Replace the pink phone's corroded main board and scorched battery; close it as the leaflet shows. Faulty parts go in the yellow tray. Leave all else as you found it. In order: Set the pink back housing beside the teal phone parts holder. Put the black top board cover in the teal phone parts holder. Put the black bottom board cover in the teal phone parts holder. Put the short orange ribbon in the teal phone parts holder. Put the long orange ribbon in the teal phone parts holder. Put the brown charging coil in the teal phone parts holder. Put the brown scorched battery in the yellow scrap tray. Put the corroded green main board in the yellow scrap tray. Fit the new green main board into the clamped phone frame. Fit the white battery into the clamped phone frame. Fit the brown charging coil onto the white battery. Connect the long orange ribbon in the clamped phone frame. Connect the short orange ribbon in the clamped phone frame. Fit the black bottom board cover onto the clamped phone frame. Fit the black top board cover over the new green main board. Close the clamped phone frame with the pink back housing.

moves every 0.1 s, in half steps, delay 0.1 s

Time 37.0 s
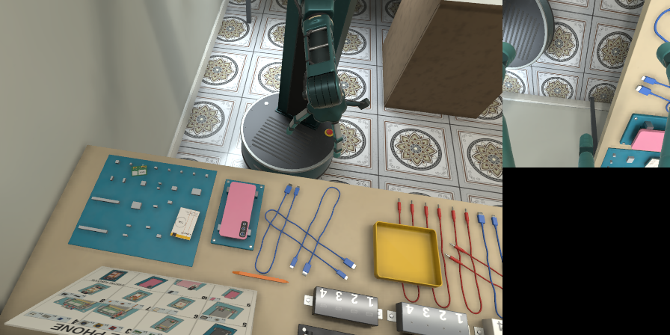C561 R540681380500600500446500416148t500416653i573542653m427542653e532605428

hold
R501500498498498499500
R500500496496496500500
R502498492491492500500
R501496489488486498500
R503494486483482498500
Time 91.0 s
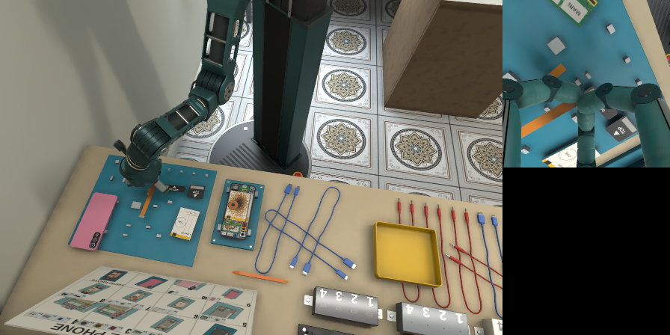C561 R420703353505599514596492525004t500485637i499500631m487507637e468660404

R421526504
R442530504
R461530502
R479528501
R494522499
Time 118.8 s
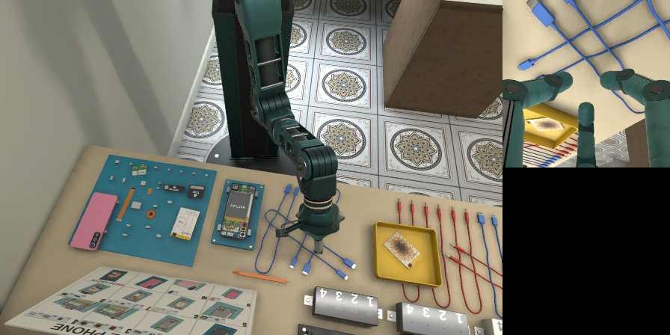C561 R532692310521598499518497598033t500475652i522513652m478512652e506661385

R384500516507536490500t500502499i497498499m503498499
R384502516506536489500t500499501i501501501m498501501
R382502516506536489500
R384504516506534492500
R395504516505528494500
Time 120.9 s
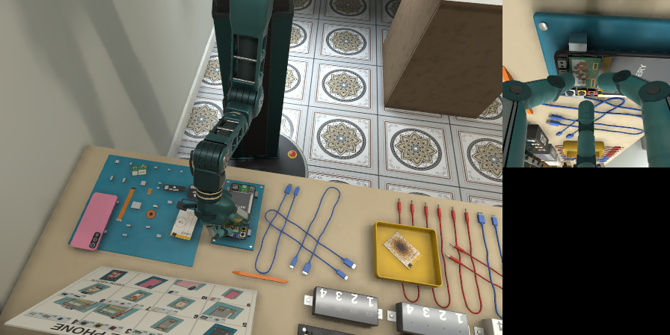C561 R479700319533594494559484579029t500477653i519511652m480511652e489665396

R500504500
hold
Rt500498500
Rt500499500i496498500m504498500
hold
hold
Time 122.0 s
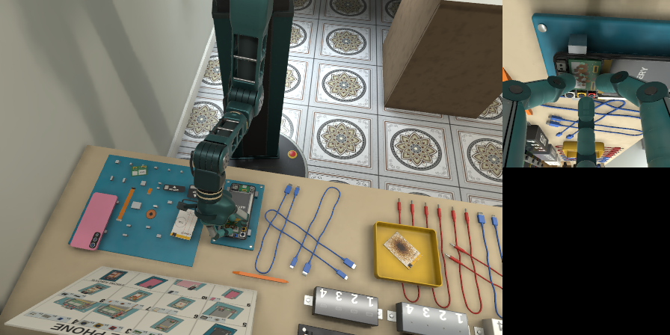C561 R479701319534594493559485579021t500478652i517510652m487508650e489665397

R500500500
R500496500t500504499
R500492500
R500486500
R500484500
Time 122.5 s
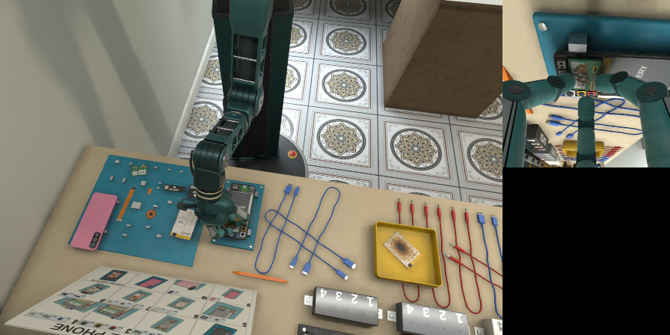C561 R479700319534594493559485579021t500478652i517510652m487507649e489665397

R500484500
R500486500
R500488500
hold
hold
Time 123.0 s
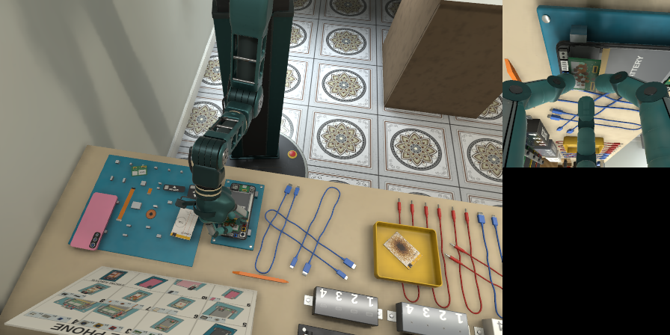C561 R479696319534594493559485579021t500478652i517510652m487507649e488665395

hold
R510496498
R522492496
R539490491
R554492487
R572494483500498500500
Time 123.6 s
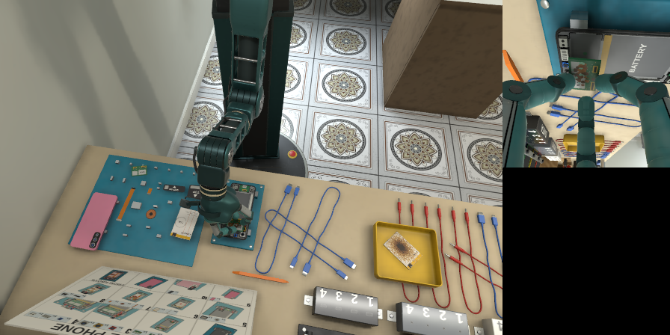C561 R483695318534594493559485579021t500478652i517510652m487507649e489664395

R586494481
R599494479
R604496477498500499500
R609498477
R609498475498498499500
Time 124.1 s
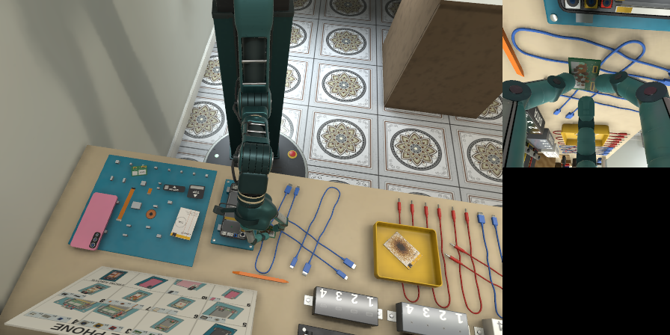C561 R506694313533594493558485580021t500478652i517510652m487507649e496664391

R609500475
R607500476497498501500
R607500476
R607500476
R609502477498500499500
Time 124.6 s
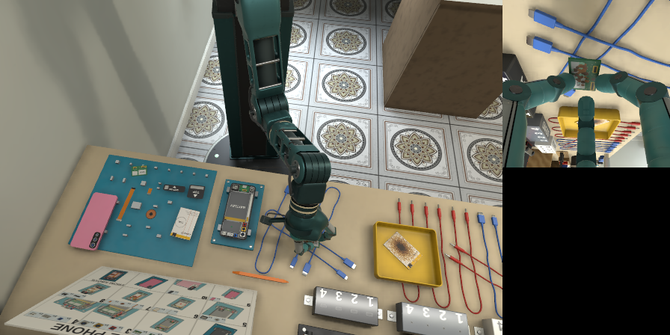C561 R534694306533594492557487581021t500478652i517510652m487507649e506660383

R609504477
R607504476496498498500
R607506476
R607508476
R604510477
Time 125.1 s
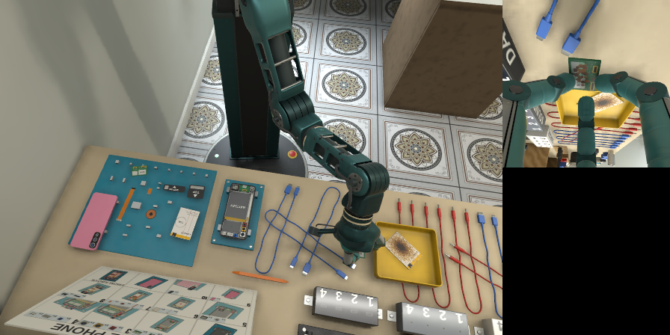C561 R562695299533594491557488581021t500478652i517510652m487507649e520652374

R592518478
R576526483
R543536491
R514542498
R497538501
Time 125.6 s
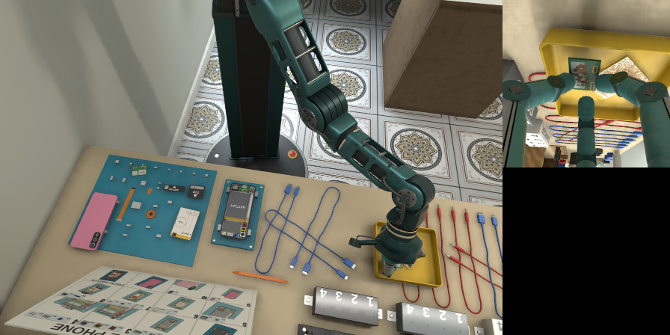C561 R583700294534594491556488582021t500478652i517510652m487507649e534639366

R498526499
R498516499
R498510499499500502500
Rt500503499i497499499m498501501
Rt500499500i502501500m494504502
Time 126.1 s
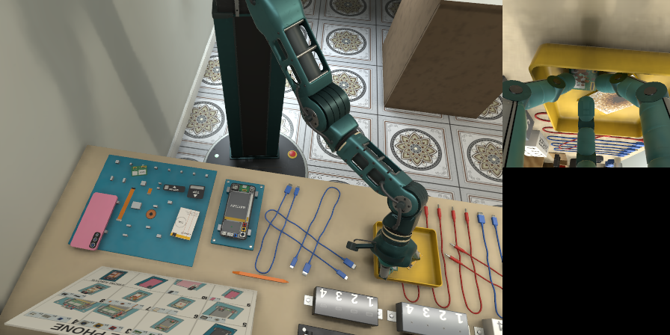C561 R583707294533594491557488582021t500478652i517510652m487507649e534638365

Rt500497501i505503501m491505503
hold
hold
Rt500499500i504502501
Ri504502501
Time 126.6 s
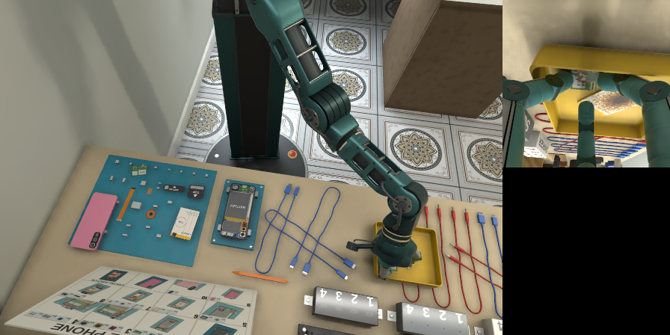C561 R583707294533594490557488582032t500475653i520512652m479512652e534638365

hold
Ri504502501
Ri504502501
R500500500i504503501
R500492500
R500480500
R499462502i501500500
R493452505i498499500
R473456518500492504500
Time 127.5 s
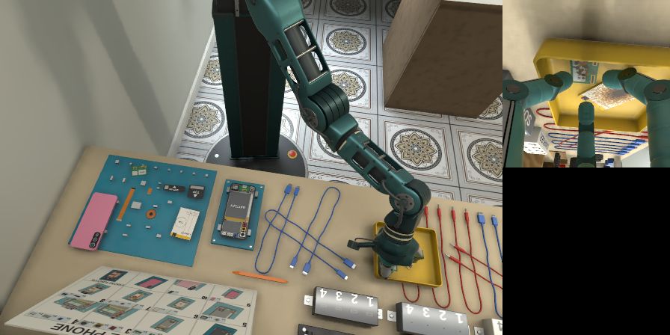C561 R583703294533594491557488582035t500475653i524514653m479512652e534639366

R450470532500484509500
R436480541499476515500
R433486542500470518500
R436490541502468519500
R436494541502470519500
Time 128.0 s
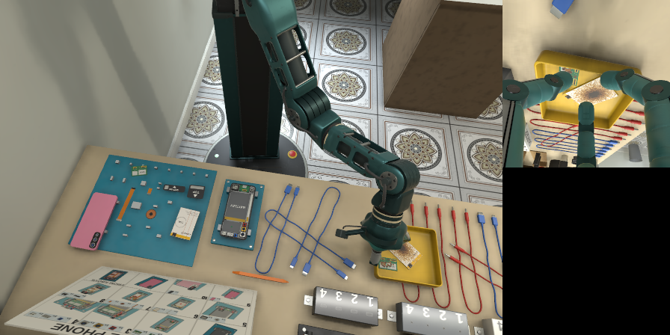C561 R571695302525597494544494590034t500475653i522513653m479512652e526650374

R435496543499470520500
R431496546499468520500
R425494549502470519500
R420494551502470519500
R418496554501474516500
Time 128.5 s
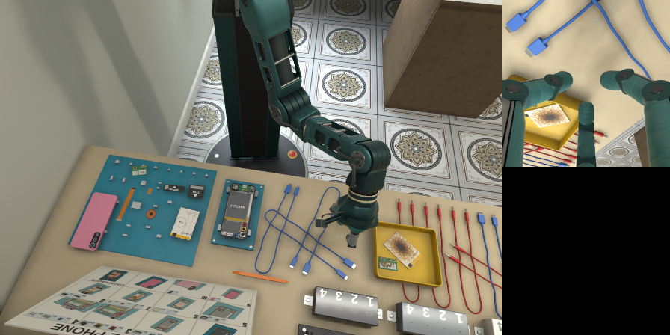C561 R553694314510600499519499598034t500475653i522513653m479512652e516658384

R416498554500480513500
R424498551501488507500
R435498543
R452498532
R468498519501500503500
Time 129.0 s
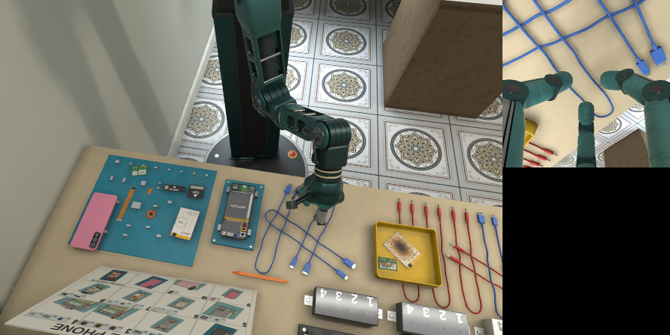C561 R533693328501600500504500600034t500475653i522513653m479512652e505665398

R485500508
hold
R500500500
hold
hold
B499500495
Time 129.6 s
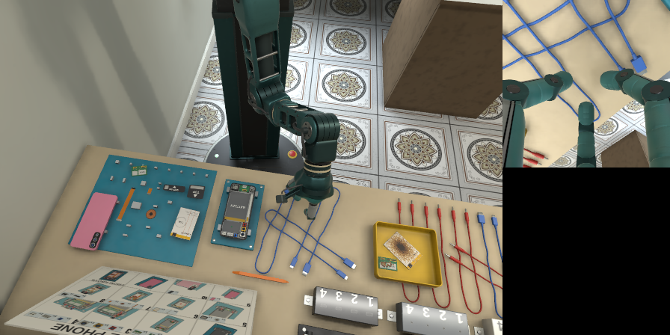C561 R529693331500600500504500600034t500475653i522513653m479512652e503666401

B498500485
B497500472
B496500461
B495500451
R498500499 B494500443
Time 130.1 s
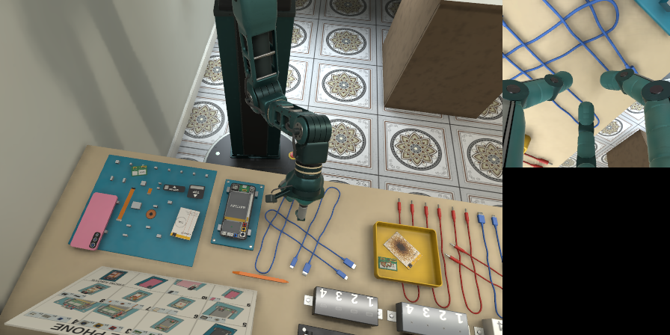C561 R521693330499600500510500599034t500475653i522513653m479512652e501666401

B493500434
B492501427
R499500502 B491501422
B491501419
B490501417
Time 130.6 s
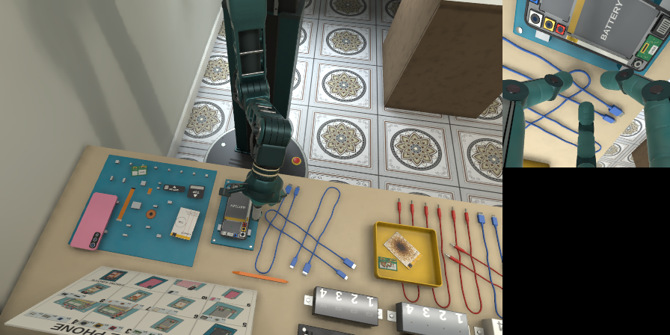C561 R495693330500600500534500594034t500475653i522513653m479512652e492666404

B490501416
B491501418
B492501421
R498500499 B492501425
B492501431
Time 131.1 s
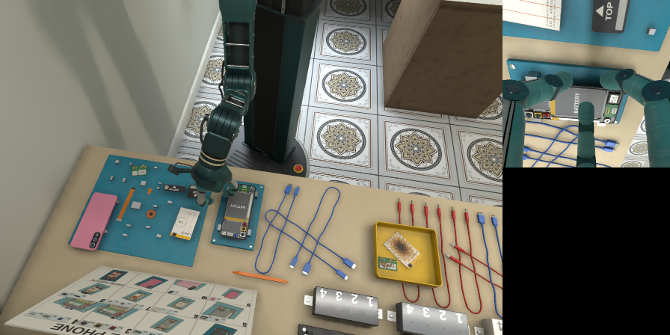C561 R465693340500600500560500580034t500475653i522513653m479512652e484666411

B493500438
B494500448
R503500499 B495500457
B496500467
B498500478
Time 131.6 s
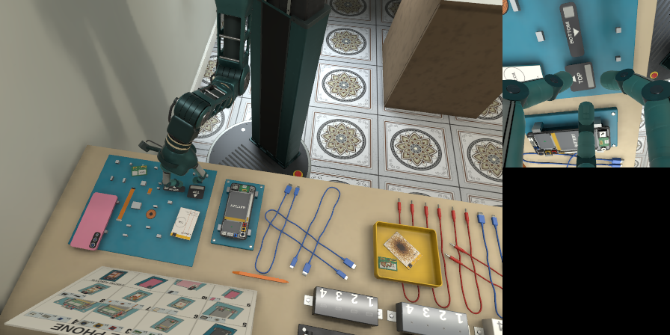C561 R445693351500600500575500566034t500475653i522513653m479512652e479666418

B499500489
R501500498
hold
hold
hold
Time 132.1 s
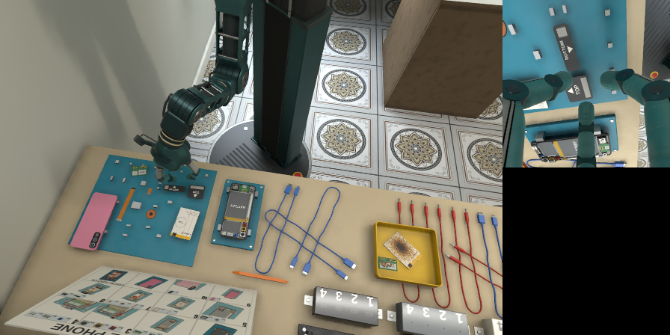C561 R442693354500600500578500563034t500475653i522513653m479512652e478666419

R489500503t500501500i499499500
R477500506501502503500
R461502509502508505500
R451502513502512510500
R440504516503516515500
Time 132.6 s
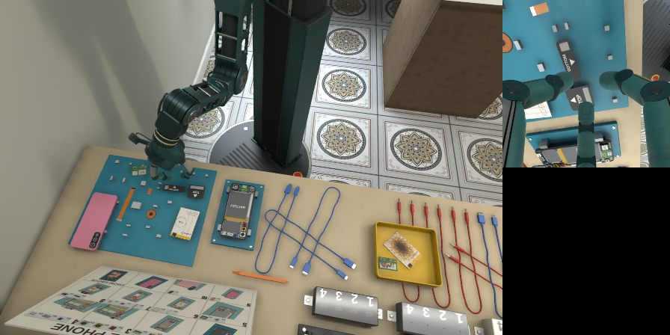C561 R437693355497600501580501560032t500476653i521512653m479512652e477665419

R437504517505522521500
R435504516505526525500
R438504515505528525500
R438508515505528525500
R441508514505528525500
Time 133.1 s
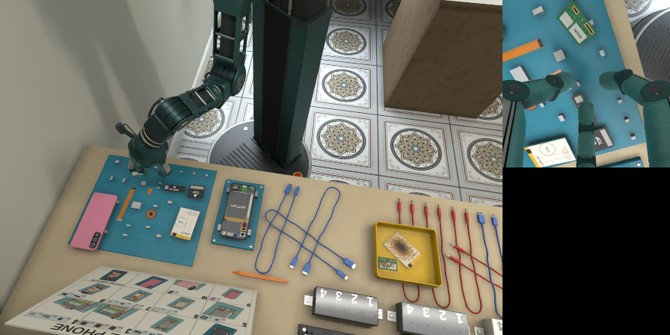C561 R420694360480598508589515542032t500476653i521512653m479512652e476665418

R446510513505524525500
R453512512504522522500
R459514510502518517500
R466516509503514513500
R474516507
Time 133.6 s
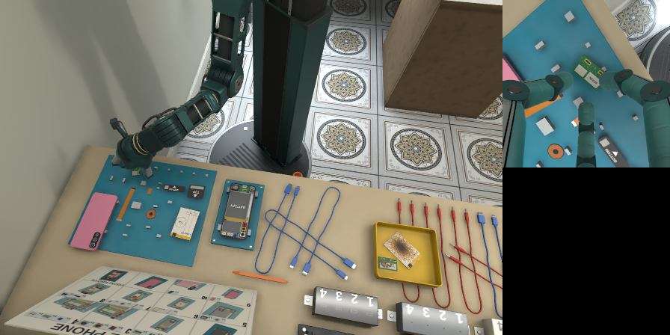C561 R407697364465592517592530525032t500476653i521512653m479512652e474664415

R484516505501502503500
R492512503
R497508501
R500504500
hold
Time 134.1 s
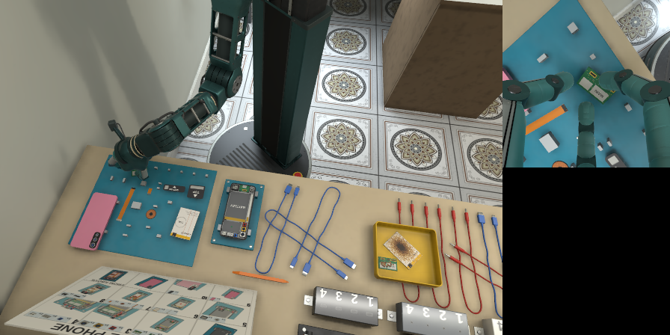C561 R404700365464591518592532523032t500476653i521512653m479512652e473664415

hold
R500512500
R500522500499502502500
R499526502
R500522500
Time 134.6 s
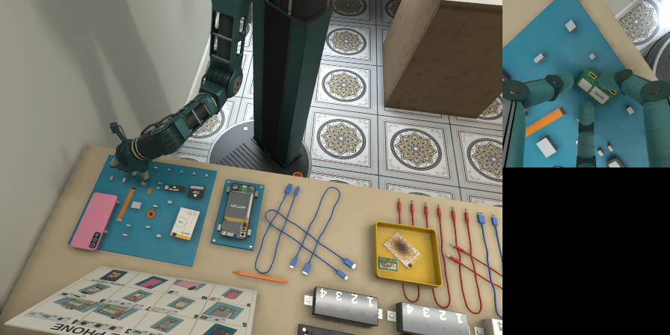C561 R403703365463591518592533523032t500476653i521512653m479512652e473664415

R498516499
R498510499
R500504500
R500502500
hold
Rt500503500i497498500m502499501
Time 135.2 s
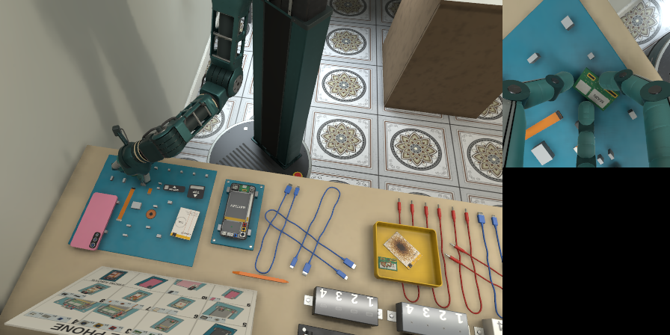C561 R403706365463591518592533522032t500476653i521512653m479512652e474664415

Rt500506500i495497500m503498501
Rm504498500
Rt500502499i498499499m502499499
Rt500503498i494497497m506496497
Rt500503498i493496496m508496496
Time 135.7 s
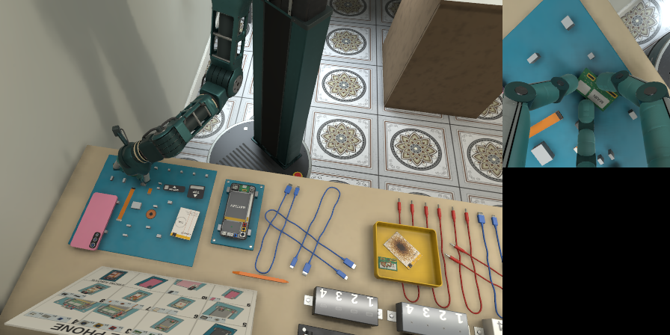C561 R403706365463591518592533523025t500481652i519511653m481511653e473664415

hold
hold
hold
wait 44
R500498500
R500494500
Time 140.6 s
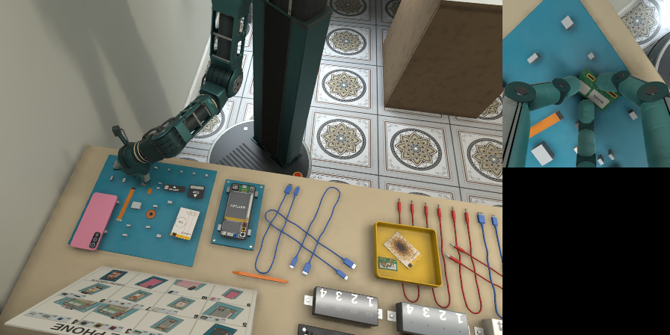C561 R403706365463591518592533523023t500484651i519511653m481511653e473664415

R500490500
R500486500
R500484500
R500484500
R500486500
